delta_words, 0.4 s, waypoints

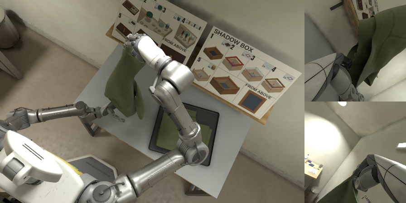R -19 820 497, -50 70 51, -49 -71 50, 0, tips 18 47 133, 23 60 136, 6 58 135, -11 51 131. L -30 1357 420, 87 -17 -45, -46 -1 -89, 81, tips 11 -3 134, 24 -99 135, 6 -100 135, -11 -100 131. Base. Camera 2322, 7 94 34, 100 -8 0

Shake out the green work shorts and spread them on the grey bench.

R up 1 tipaway 0t503527487i498478491m499492496r500500500 L left 1 close 1t500500500i500500500m500500500r500500500 B500500500
